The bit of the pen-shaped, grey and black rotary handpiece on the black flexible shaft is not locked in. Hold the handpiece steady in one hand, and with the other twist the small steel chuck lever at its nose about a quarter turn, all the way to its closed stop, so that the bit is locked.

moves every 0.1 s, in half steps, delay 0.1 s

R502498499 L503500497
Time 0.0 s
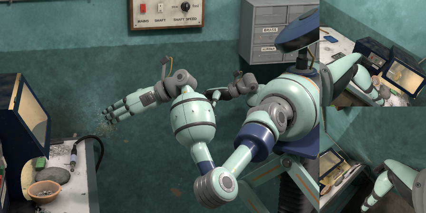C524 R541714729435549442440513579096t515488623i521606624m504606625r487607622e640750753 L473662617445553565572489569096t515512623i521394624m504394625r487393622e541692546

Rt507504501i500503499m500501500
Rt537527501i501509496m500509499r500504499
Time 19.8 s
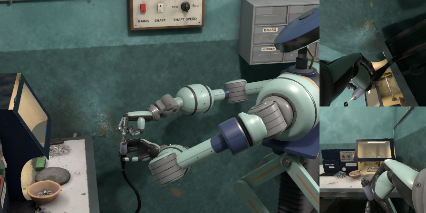C524 R469724685462568438409460512000t521544580i517548625m506543574r490540566e583704751 L467744685411503454545520413017t514472624i521439625m504441625r487443621e509714611

Lt498475492r501503498
hold
R507496496
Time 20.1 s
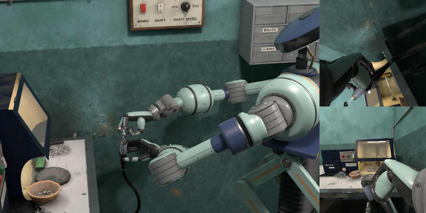C524 R469725685462568438409460512000t521544580i517548625m506543574r490540566e583704751 L467744685411503454545520413017t514472624i521439625m504441625r488443620e509714611

R506480505501502502500
R505460511499508504500 Lt498475491r500502499
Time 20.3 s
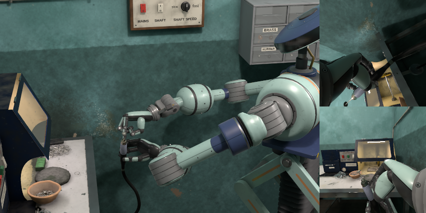C524 R469723686461568438409460513000t521544580i517547624m506543574r490540566e583704751 L467744685411503454545520413017t514472624i521439625m504440625r488442620e509714611

R509450508497516509500
R513448500494524514500
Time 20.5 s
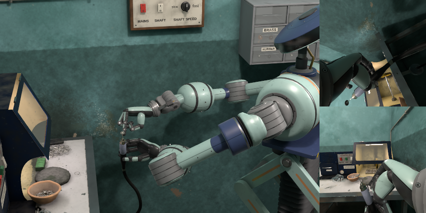C524 R469717687455566440412457519000t521544580i517547624m506543574r490540566e584707751 L467744686411503454545520413017t514472624i521439625m504440625r488441621e509714611

R524446495493530519500e514564471 L500496500502500499500
R535442492493532519500e514552477 L497494503508498498500
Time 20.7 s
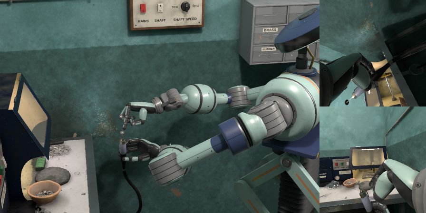C524 R470711687445561443417452530000t521544580i517547624m506543574r490540566e587715748 L467744686411504454545520413017t514472624i521439625m504440625r488441621e509714611

R543438491491532519500e513534486 L492492507513496496500
R548438494489530520500e510522493 L488490510519496494500
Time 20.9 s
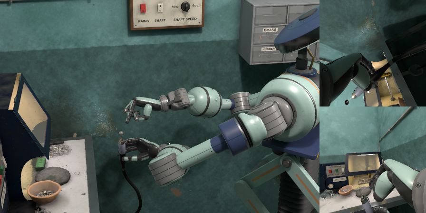C524 R474705687434555449425448541000t521544580i517547624m506543574r490540566e588719747 L466744686412508453547524415017t514472624i521439625m504440625r488441621e509714612

R561444501481520522500e523524508 L483488513525494493500
R571456508473508522500e539542513 L480490516530492489500
